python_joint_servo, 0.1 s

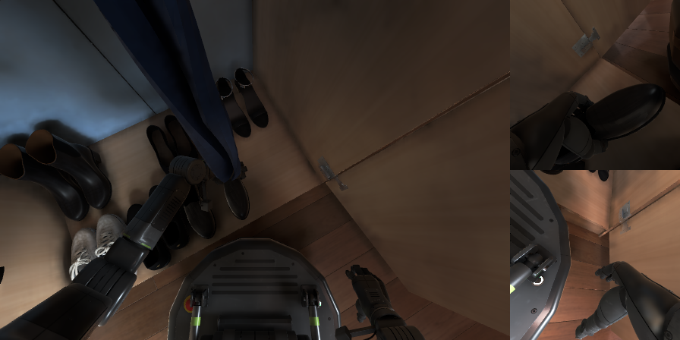R joints -40 10 5 122 0 -35 5, 113 -288 172, -34 -13 -93, 94 1 -34, 96, tips 15 -12 123, 21 104 125, 4 106 125, -13 106 122, -28 102 104. L joints 33 15 -30 80 43 -55 -57, 462 85 108, -2 6 -100, -32 94 7, 53, tips 15 -14 124, 21 -83 125, 4 -82 125, -13 -80 121, -27 -87 110. Torso joints 8. Base. Head 0 46. Camera 311 2 872, 24 0 -97, 0 -100 0
right.servo_j([-0.696, 0.176, 0.084, 2.130, -0.006, -0.617, 0.091])
right.gripper.move(0.096)
right.move_thumb(0.015, -0.012, 0.123)
right.move_index(0.021, 0.104, 0.125)
right.move_middle(0.004, 0.106, 0.125)
right.move_ring(-0.013, 0.106, 0.122)
right.move_little(-0.028, 0.102, 0.104)
left.servo_j([0.582, 0.261, -0.516, 1.403, 0.752, -0.959, -0.999])
left.gripper.move(0.053)
left.move_thumb(0.015, -0.014, 0.124)
left.move_index(0.021, -0.083, 0.125)
left.move_middle(0.004, -0.082, 0.125)
left.move_ring(-0.013, -0.080, 0.121)
left.move_little(-0.027, -0.087, 0.110)
torso.move(0.008)
base.move(0.000, 0.000, 0.000)
head.move(-0.001, 0.804)

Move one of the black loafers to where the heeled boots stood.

right.move_thumb(0.016, -0.012, 0.123)
right.move_index(0.021, 0.105, 0.125)
right.move_little(-0.028, 0.104, 0.102)
left.servo_j([0.583, 0.261, -0.516, 1.405, 0.750, -0.962, -0.995])
left.gripper.move(0.038)
left.move_thumb(0.016, -0.051, 0.114)
left.move_index(0.021, -0.060, 0.122)
left.move_middle(0.004, -0.070, 0.122)
left.move_ring(-0.013, -0.074, 0.121)
left.move_little(-0.027, -0.088, 0.110)
base.move(0.016, -0.026, -0.100)
